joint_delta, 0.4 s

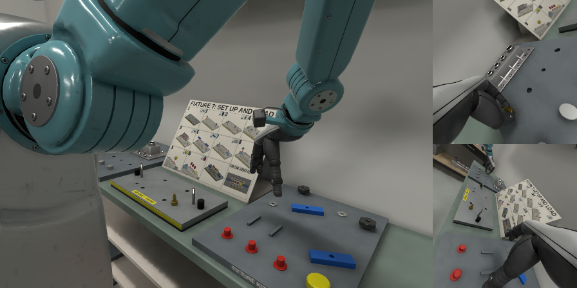R joints -5 143 -15 129 17 14 91, 400 -301 155, 0 0 -100, 73 68 0, 96, tips 15 -12 123, 21 106 124, 4 106 125. L joints 68 59 -56 56 97 -58 -40, 590 487 43, 0 0 -100, -90 45 0, 4, tips 15 -32 124, 16 -59 125, 7 -44 69. Torso joints 291. Base. Camera -76 -456 355, 84 49 -25, 51 -86 4

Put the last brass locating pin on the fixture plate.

R497498501499500499499500 L475611475728512523590496t501487496i502513496m500500496 B500500500
